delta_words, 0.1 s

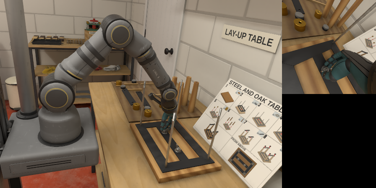R 153 522 825, -27 96 -12, 73 29 62, 17, tips 12 24 104, 20 54 105, 6 55 105. Base. Camera 571, 4 40 92, 100 -9 0

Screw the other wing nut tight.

R right 2 up 1 cw 38 close 1t502501500m500498500 B500500500
